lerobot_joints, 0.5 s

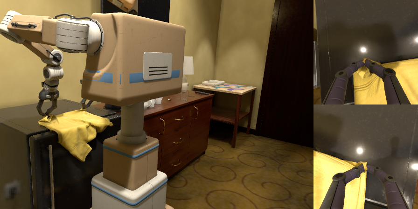R joints 100 8 -126 102 -49 -22 -103, 444 -106 894, 41 10 -91, 24 -97 0, 0, tips 0 -8 144, 0 7 144. L joints 98 10 -124 100 -52 -23 -101, 460 123 895, 43 -6 -90, -15 -99 0, 0, tips 0 4 146, 0 -9 147. Torso joints 548. Base. Camera -647 776 1232, 55 -81 -22, -82 -57 5
{"right_j1.pos": 99.9, "right_j2.pos": 8.3, "right_j3.pos": -125.6, "right_j4.pos": 102.4, "right_j5.pos": -49.2, "right_j6.pos": -22.5, "right_j7.pos": -102.8, "right_grip.pos": 0, "right_thumb_x.pos": 0.0, "right_thumb_y.pos": -8.2, "right_thumb_z.pos": 144.2, "right_index_x.pos": 0.0, "right_index_y.pos": 6.8, "right_index_z.pos": 144.4, "left_j1.pos": 98.5, "left_j2.pos": 10.2, "left_j3.pos": -123.7, "left_j4.pos": 99.8, "left_j5.pos": -52.1, "left_j6.pos": -23.3, "left_j7.pos": -101.3, "left_grip.pos": 0, "left_thumb_x.pos": 0.0, "left_thumb_y.pos": 4.4, "left_thumb_z.pos": 145.7, "left_index_x.pos": 0.0, "left_index_y.pos": -9.3, "left_index_z.pos": 147.0, "t1.pos": 548.1, "forward.pos": 0.0, "left.pos": 0.0, "turn_left.pos": 0.0}

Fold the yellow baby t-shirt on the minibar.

{"right_j1.pos": 99.4, "right_j2.pos": 8.9, "right_j3.pos": -126.3, "right_j4.pos": 99.8, "right_j5.pos": -47.5, "right_j6.pos": -22.2, "right_j7.pos": -105.8, "right_grip.pos": 0, "right_thumb_x.pos": 0.0, "right_thumb_y.pos": 16.7, "right_thumb_z.pos": 129.0, "right_index_x.pos": 0.0, "right_index_y.pos": -28.1, "right_index_z.pos": 119.7, "left_j1.pos": 97.6, "left_j2.pos": 9.3, "left_j3.pos": -124.1, "left_j4.pos": 96.1, "left_j5.pos": -50.2, "left_j6.pos": -23.2, "left_j7.pos": -104.1, "left_grip.pos": 0, "left_thumb_x.pos": 0.0, "left_thumb_y.pos": -9.5, "left_thumb_z.pos": 138.5, "left_index_x.pos": 0.0, "left_index_y.pos": 13.4, "left_index_z.pos": 135.3, "t1.pos": 548.0, "forward.pos": 0.0, "left.pos": 0.0, "turn_left.pos": 0.0}
